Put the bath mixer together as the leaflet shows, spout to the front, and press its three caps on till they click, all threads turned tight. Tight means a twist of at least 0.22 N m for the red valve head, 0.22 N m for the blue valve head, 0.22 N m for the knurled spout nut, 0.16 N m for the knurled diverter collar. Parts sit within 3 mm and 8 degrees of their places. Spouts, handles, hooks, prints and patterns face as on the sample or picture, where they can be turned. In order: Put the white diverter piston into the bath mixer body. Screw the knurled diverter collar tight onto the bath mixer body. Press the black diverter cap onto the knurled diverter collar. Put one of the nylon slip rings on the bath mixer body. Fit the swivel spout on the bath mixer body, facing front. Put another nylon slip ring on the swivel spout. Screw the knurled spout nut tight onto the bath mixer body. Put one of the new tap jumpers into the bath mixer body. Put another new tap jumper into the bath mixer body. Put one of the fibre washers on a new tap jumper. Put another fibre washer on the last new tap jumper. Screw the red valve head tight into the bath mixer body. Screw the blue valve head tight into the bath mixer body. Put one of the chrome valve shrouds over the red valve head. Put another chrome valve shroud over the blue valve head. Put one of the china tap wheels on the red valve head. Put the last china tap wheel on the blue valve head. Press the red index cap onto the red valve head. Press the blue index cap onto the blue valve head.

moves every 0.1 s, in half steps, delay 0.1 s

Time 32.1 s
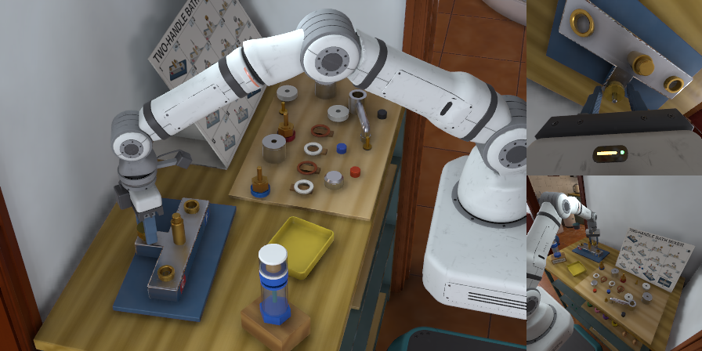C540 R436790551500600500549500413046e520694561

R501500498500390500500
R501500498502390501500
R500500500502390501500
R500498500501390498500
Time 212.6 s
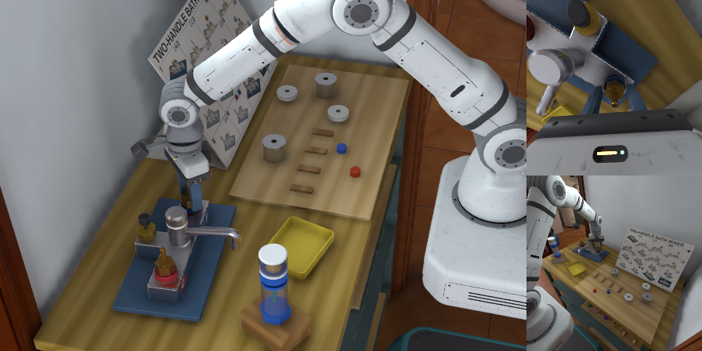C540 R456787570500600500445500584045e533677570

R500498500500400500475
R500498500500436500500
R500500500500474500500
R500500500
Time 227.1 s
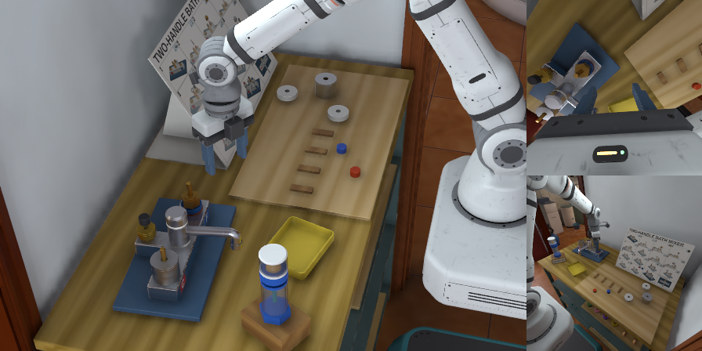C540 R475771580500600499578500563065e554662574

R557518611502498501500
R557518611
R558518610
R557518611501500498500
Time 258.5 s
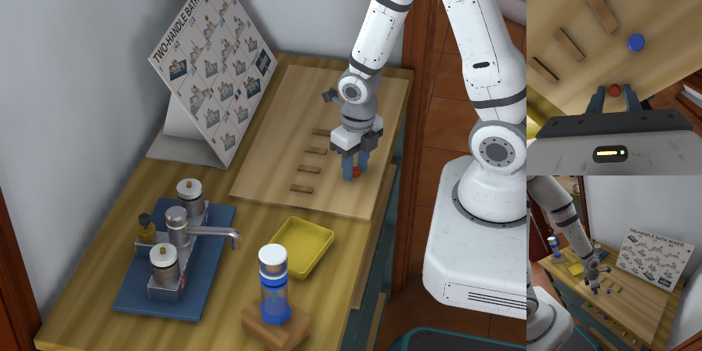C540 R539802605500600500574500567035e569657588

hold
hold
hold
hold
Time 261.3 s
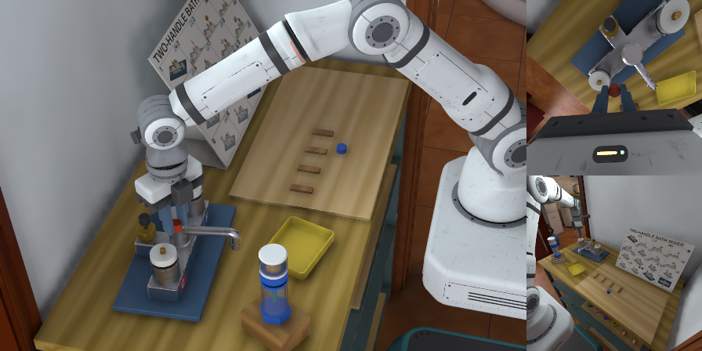C540 R451768530501600501574499568021e537676553

R477516480
R492506493
hold
hold
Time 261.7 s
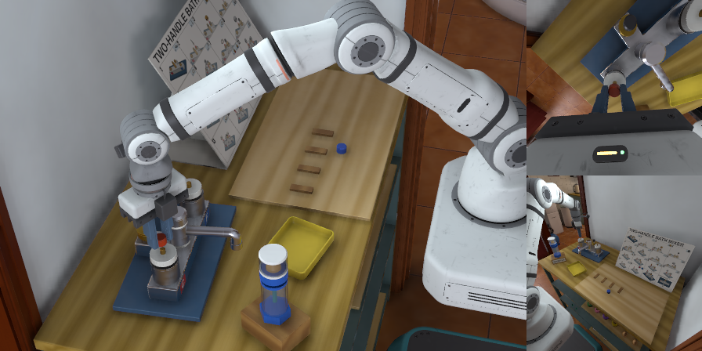C540 R447771526500600500574500568021e532682550

hold
hold
R502514501
R502528501
R502534501
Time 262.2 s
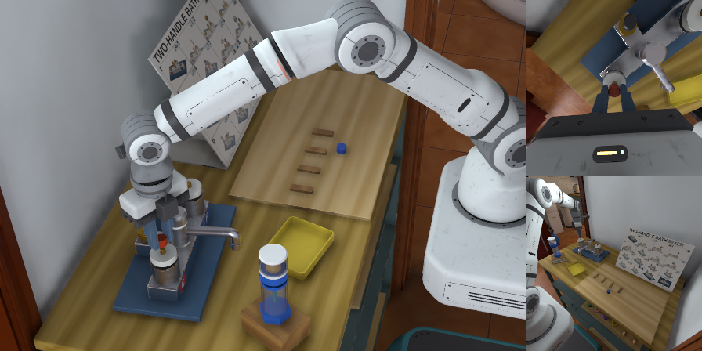C540 R447773526500600500574500568021e532682550

R500524500
R500512500
hold
hold
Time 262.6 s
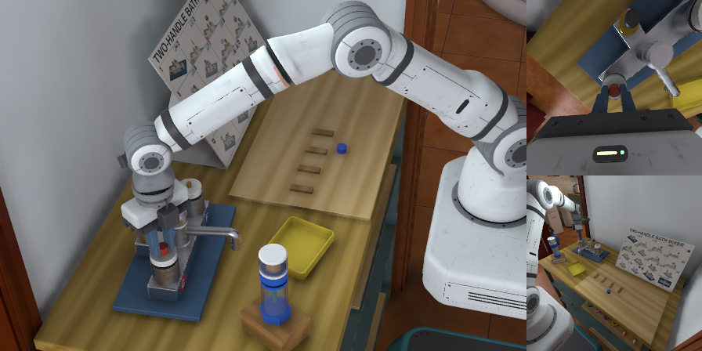C540 R447777526500600500574500568021e530684549

hold
R500502500500500500512
hold
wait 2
R502496501
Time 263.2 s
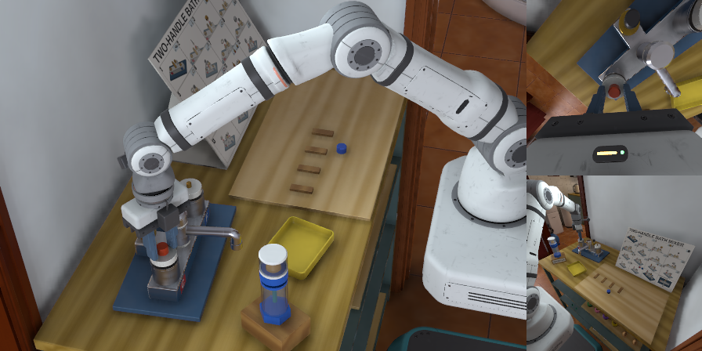C540 R447777526500600500574500568033e530684549

R500484500
R500472500
R500476500
R500486500
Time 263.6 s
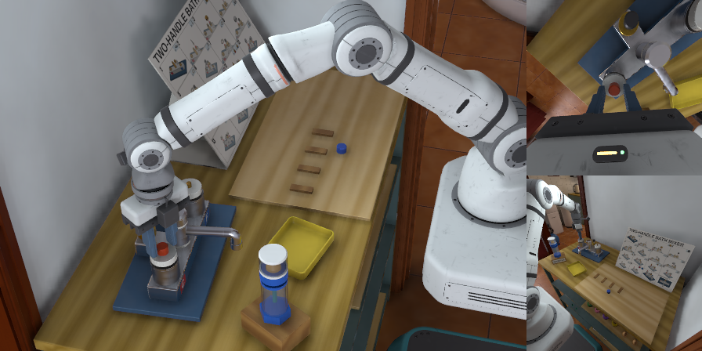C540 R447775526500600500574500568033e531683549

hold
hold
R502500501500502500475
hold
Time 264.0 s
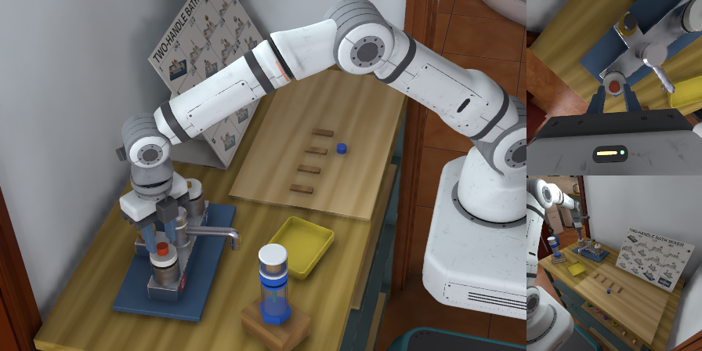C540 R447773526500600500574500568033e531682550

hold
hold
hold
hold
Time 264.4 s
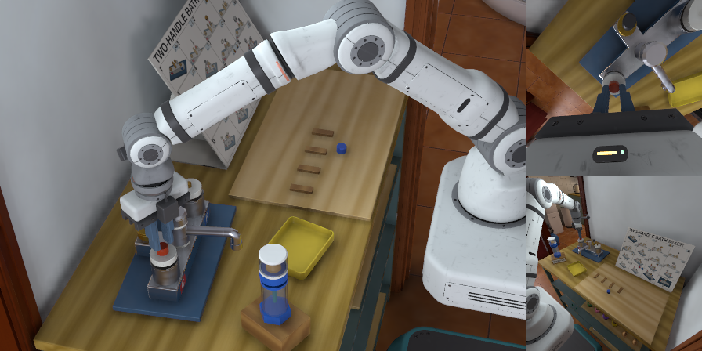C540 R447773526500600500574500567014e531682550

R500500500
R500506500
R500510500
R500508500
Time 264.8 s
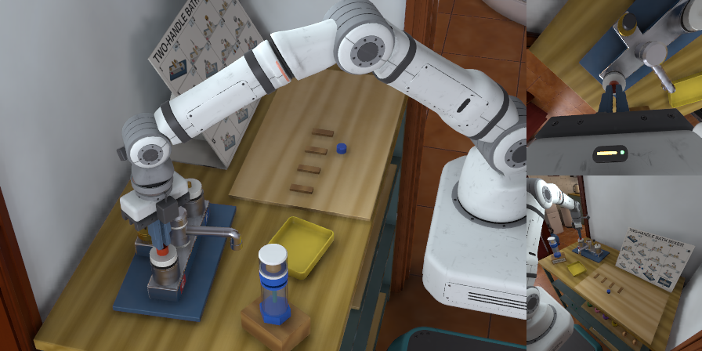C540 R447773526500600500574500567006e531683550

hold
hold
R500510500
R500516500
R500522500
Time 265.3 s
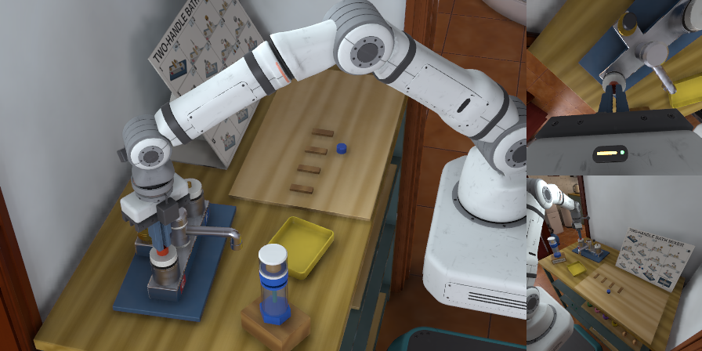C540 R447774526500600500574500567006e531683550

R500526500
R500530500
R500532500
hold
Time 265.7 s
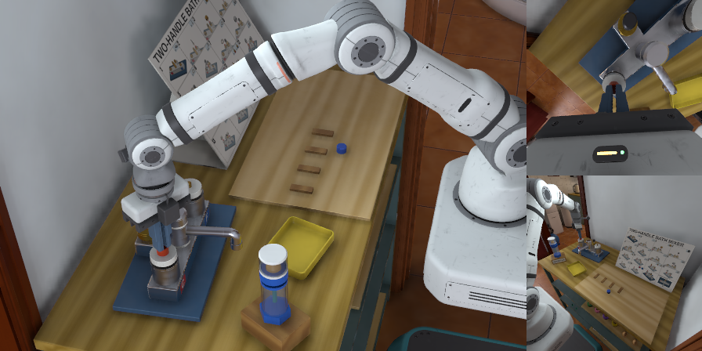C540 R447774526499600500574501567006e531683550

hold
R500504500
R504476505499500497529
R524446527
R550430555
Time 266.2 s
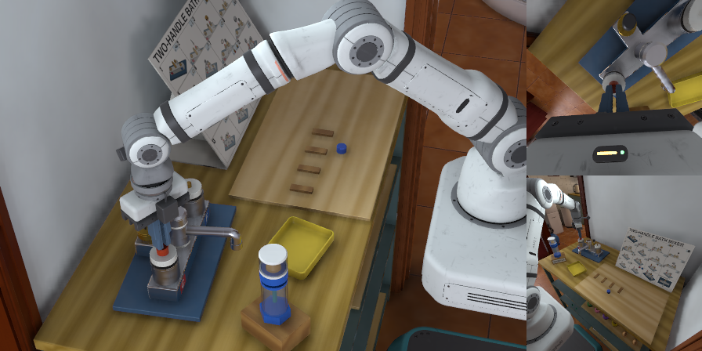C540 R447772527500600500574500567006e532682550

R569462577
R577504588
R581526593
R582528595
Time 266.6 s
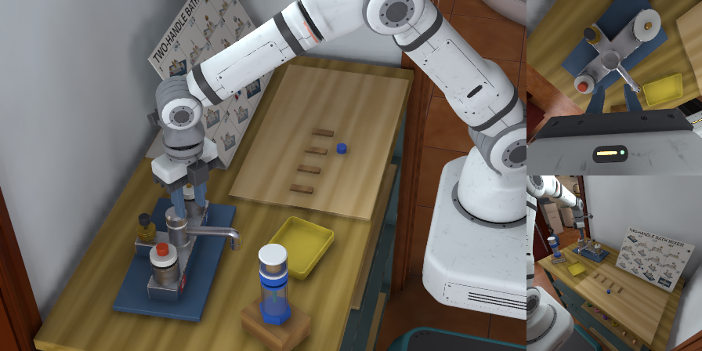C540 R461766543500600499574501567035e543670558

R583530594
R581532593
R581532593
R582532595
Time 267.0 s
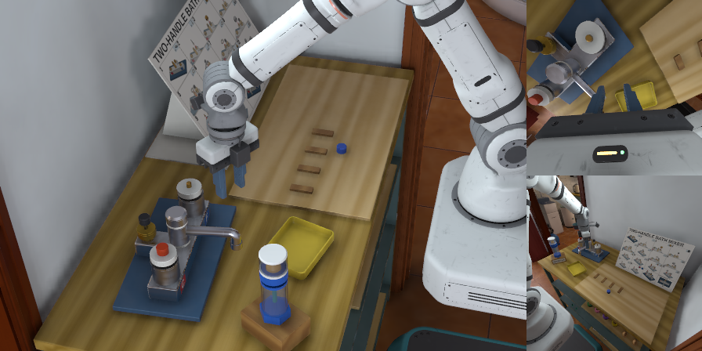C540 R478773562500600499574501567035e554662566

R582532595
R582532595
R581532593
R581532593
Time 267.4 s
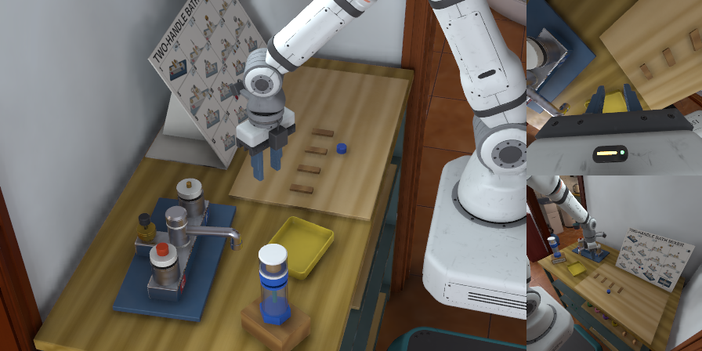C540 R495779582500600499574501567035e563658574

R580532594503500499500
R582532595
R582532595
R582530595
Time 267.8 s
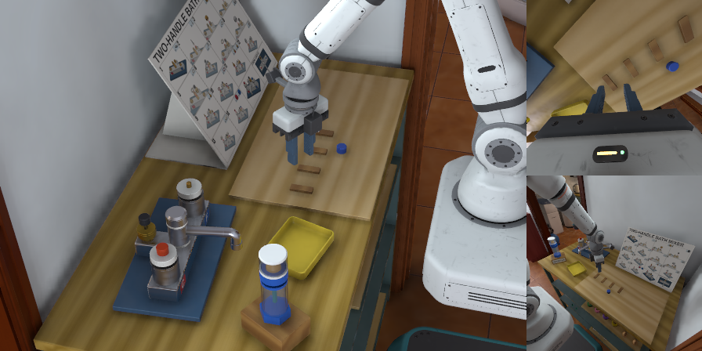C540 R512786601500600499574501567035e568656581

R580530594
R577530588
R562526573
R545518555
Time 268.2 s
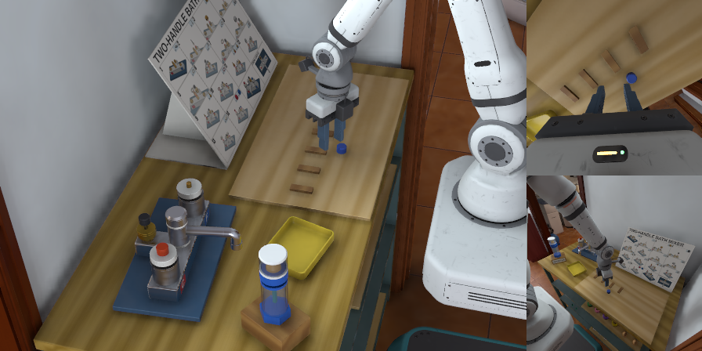C540 R529792619499600499574501567035e572656590

R525510530
hold
hold
hold
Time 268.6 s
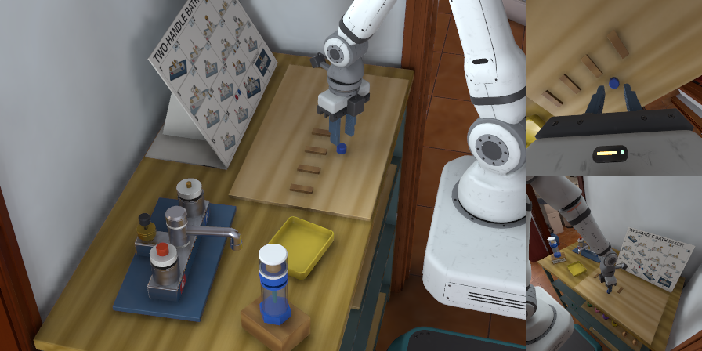C540 R533794625500600500574501567035e573657594

R499518502
R499534502
R497540501
R498534499
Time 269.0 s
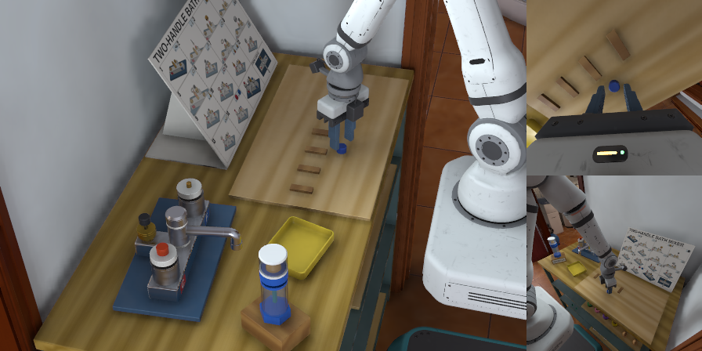C540 R533799625500600500574500567035e570658596

R500520500
hold
hold
hold
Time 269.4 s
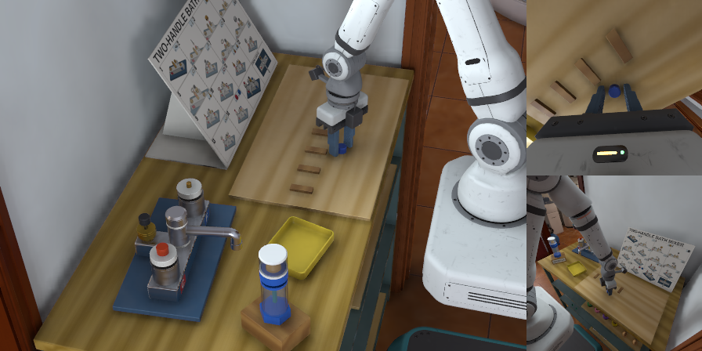C540 R533802625500600500574500567035e567661599

R501500498500500500476
hold
hold
hold
hold
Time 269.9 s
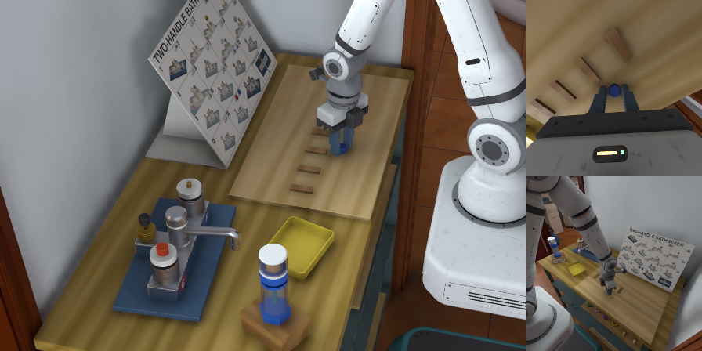C540 R533802625500600500574500567023e567661599

hold
R496486498
R489460494
R470440479
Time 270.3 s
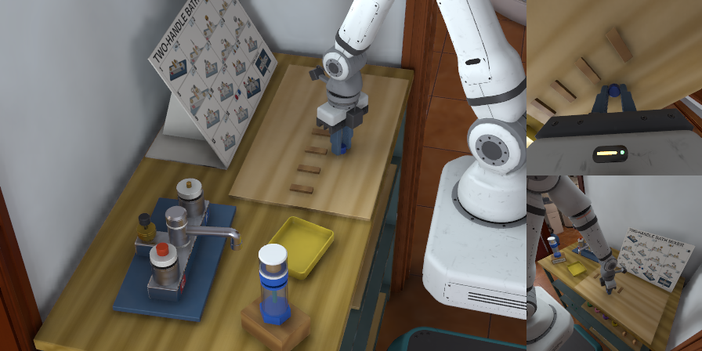C540 R533801625500600500574500567021e567660598

R442436457
R415444439
R402452433
R399458431
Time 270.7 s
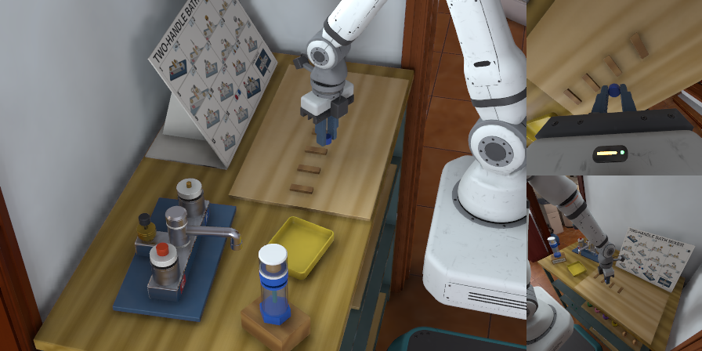C540 R522789617500600500574500567021e571656589

R400462429
R398462428
R400462429
R399462431
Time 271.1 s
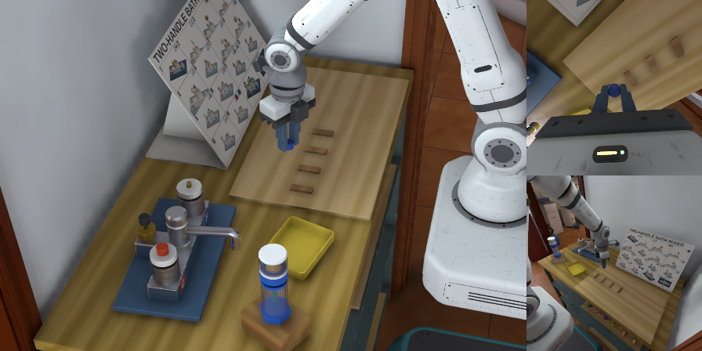C540 R501781603500600500574499567021e565657582

R399462431
R397462430
R400462429
R400470429
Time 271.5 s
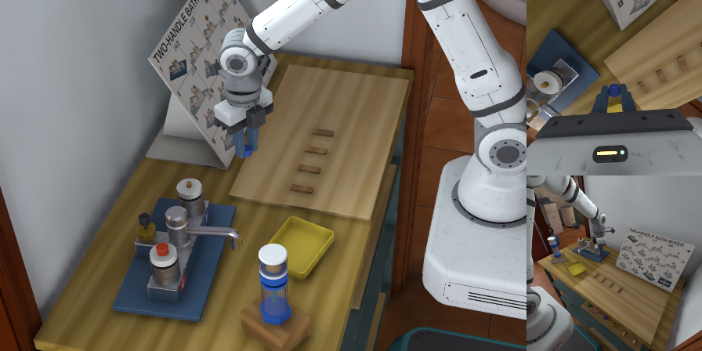C540 R480773588500600500574499567021e556661577

R400478429
R413494438
R435512453
R463518473
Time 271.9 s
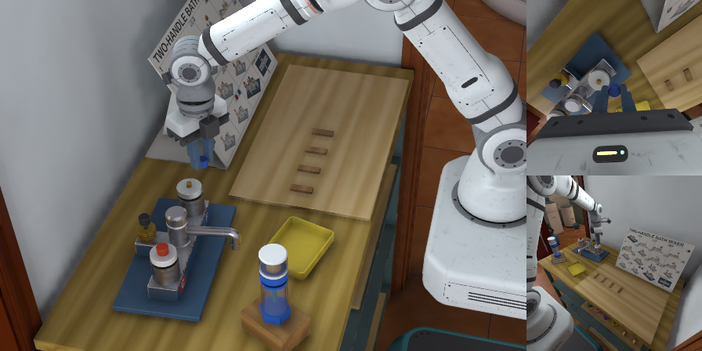C540 R460768574501600500574499567021e544669571

R483510489
hold
hold
R502500501
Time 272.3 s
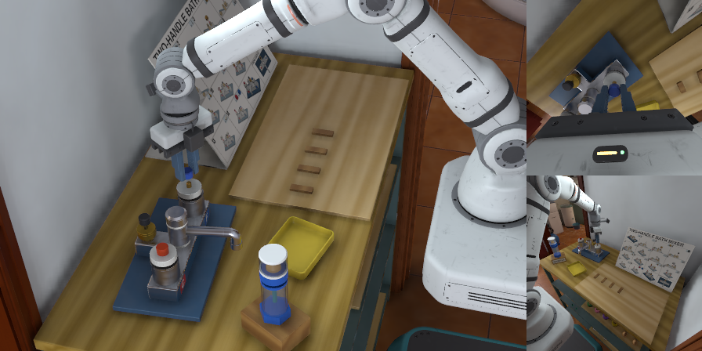C540 R455771570500600500574500567021e540672570

hold
hold
R502500501
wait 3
R500514500
R500528500
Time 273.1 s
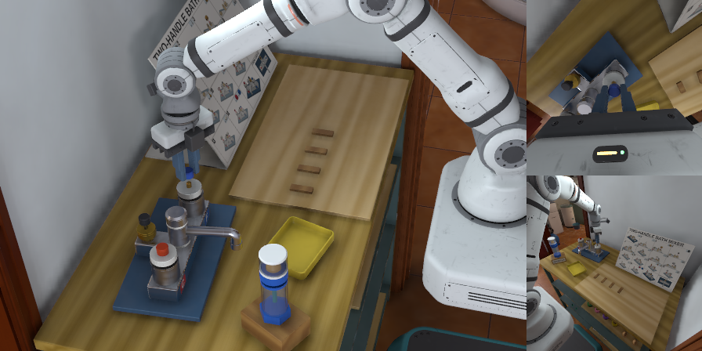C540 R456771571500600500574500567021e540672570

R498534499
R500526500
R500514500
R500506500
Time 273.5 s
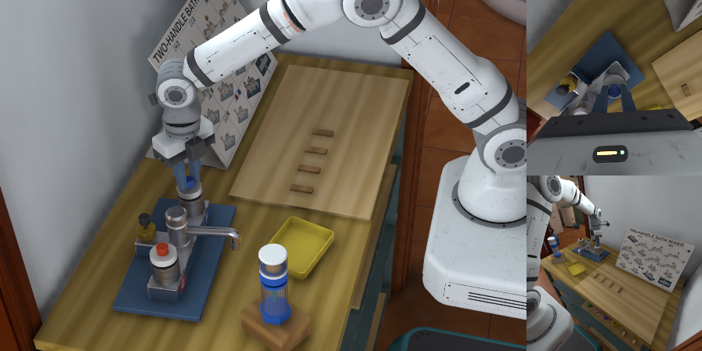C540 R455777570500600500574500567021e538674570

hold
hold
R500502500500500500512
hold
hold
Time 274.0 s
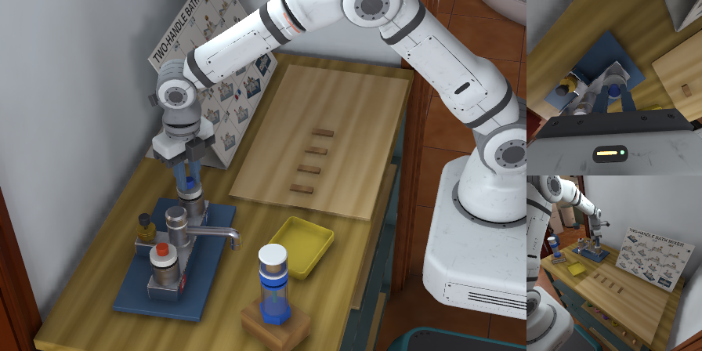C540 R455777570500600500574500567025e537674570

hold
R502496501
R502484501
R500472500
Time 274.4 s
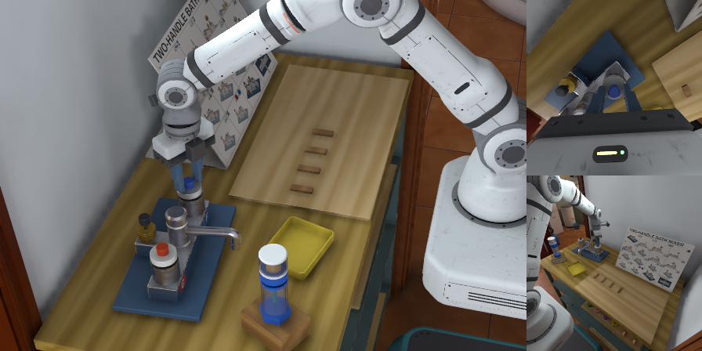C540 R455777570500600500574500567033e537674570

R501476498
R501488498
R500496500
hold
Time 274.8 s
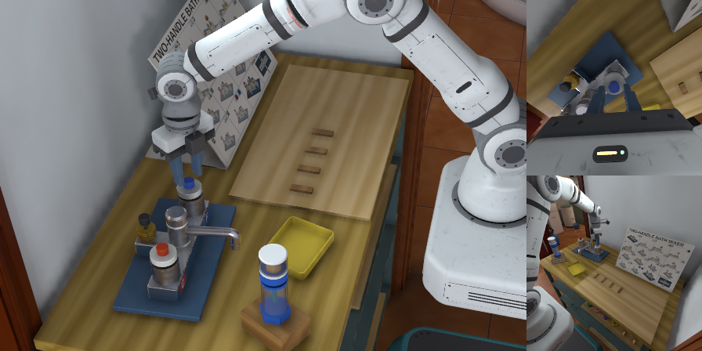C540 R456773570500600500574500567033e539672570

hold
R500500500500500500474
hold
hold
hold
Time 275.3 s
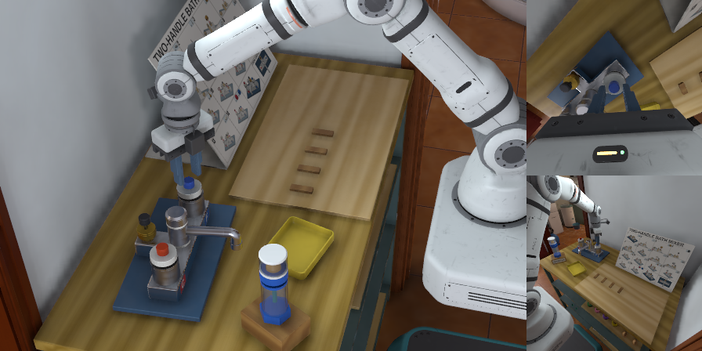C540 R455773570500600500574500567027e539672570

hold
hold
hold
R500506500
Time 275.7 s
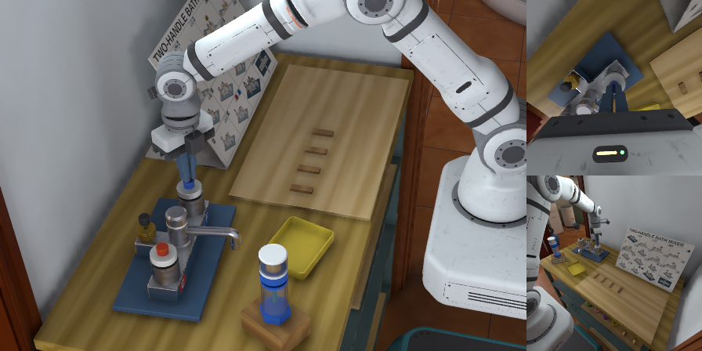C540 R455773570500600500574500567004e539672570

R500512500
hold
hold
R500510500
R500514500
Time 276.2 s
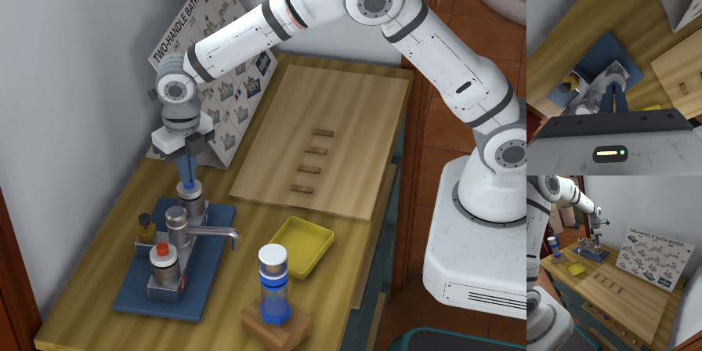C540 R455774570500600500574500567004e539673570

R500520500
R500526500
R500530500
R500532500
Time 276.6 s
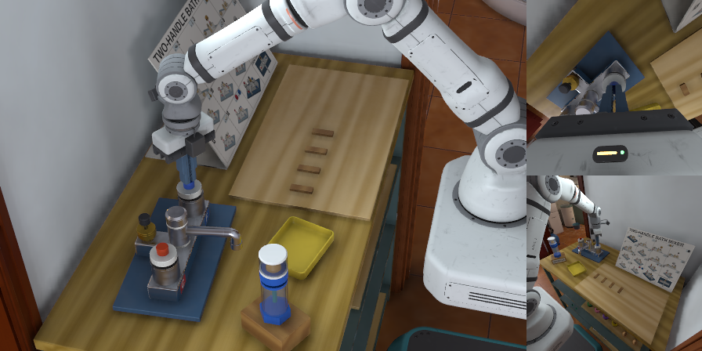C540 R455774570499600500574501567004e538673570

hold
hold
R500508500
R504480500499500497540
R523440499501500498540
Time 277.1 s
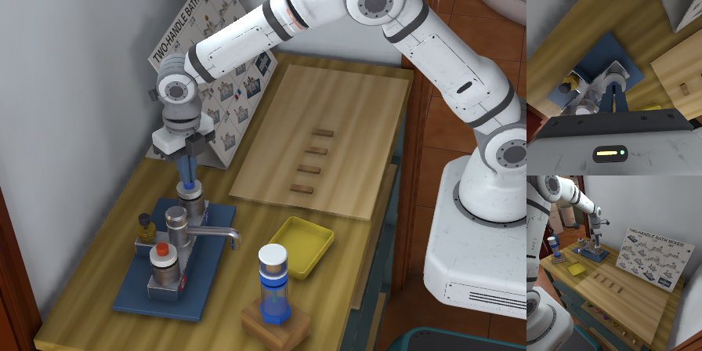C540 R455774570500600500574500567004e538673570

R546406500500500500540
R564400499500500500540
R571412500500500500540
R562432500500500500534
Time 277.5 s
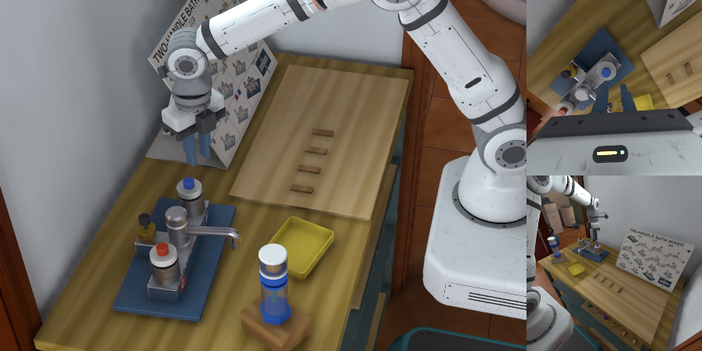C540 R463759570500600500574500567026e549665570

R546452500
R522478501
hold
hold
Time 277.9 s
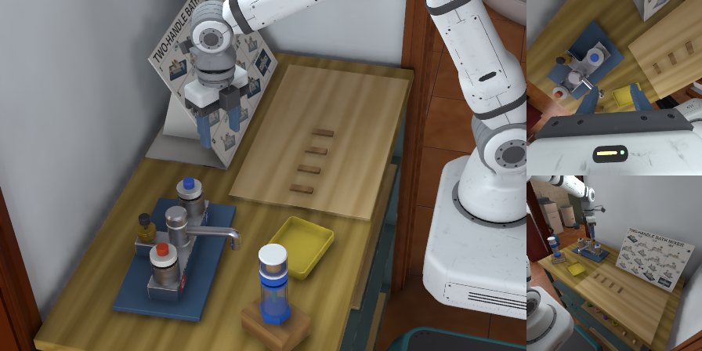C540 R473748570500600500574500567061e561659570

hold
R500498500
hold
hold
hold
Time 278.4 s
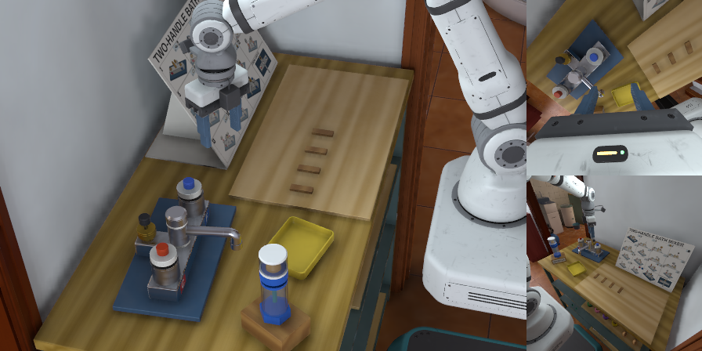C540 R473748570500600500574500567060e561659570

hold
hold
hold
hold
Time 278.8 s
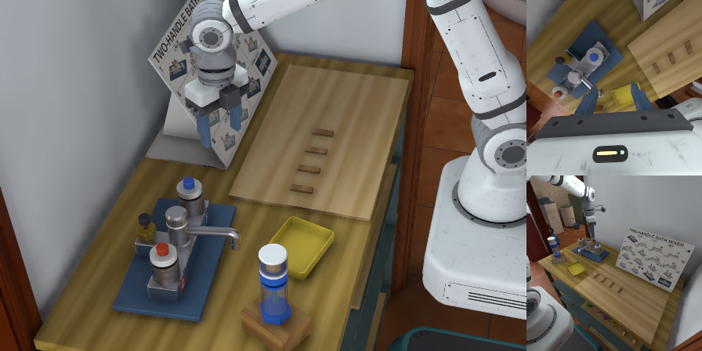C540 R473748570500600500574500567060e561659570

hold
hold
hold
hold
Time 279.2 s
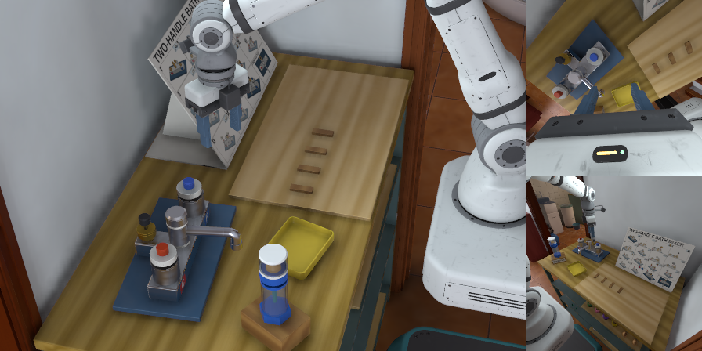C540 R473748570500600500574500567060e561659570

done
